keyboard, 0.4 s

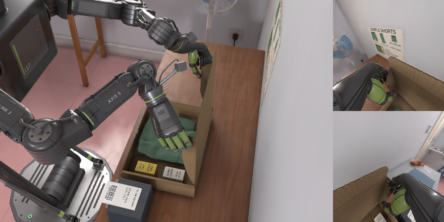R 52 777 618, 41 91 10, 23 0 -97, 34, tips 15 24 124, 21 77 127, 4 69 125, -13 70 122, -28 72 109. L 125 775 901, 32 91 -27, -66 1 -75, 34, tips 15 -25 124, 20 -78 127, 4 -70 125, -12 -70 122, -27 -72 109. Base. Camera 1041, 0 73 68, 100 0 0

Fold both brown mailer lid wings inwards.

R> x10 index 0 -5 -2 L> s3 x11 index 0 7 -2
